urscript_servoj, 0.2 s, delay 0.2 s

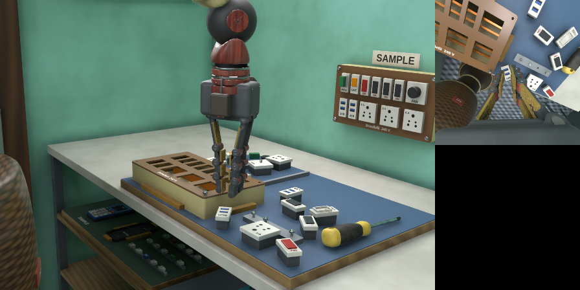R joints 1 10 32 103 0 35 127, 529 -9 96, 1 0 -100, 79 -62 0, 15. Torso joints 218. Camera 304 -818 380, 24 94 -25, 97 -24 2
servoj([0.0215, 0.1729, 0.5574, 1.7907, 0.0058, 0.6097, 2.2122])
rq_move(226)
set_torso([0.218])

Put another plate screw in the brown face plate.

servoj([0.0834, 0.2834, 0.5276, 1.6589, -0.0010, 0.6556, 1.4321])
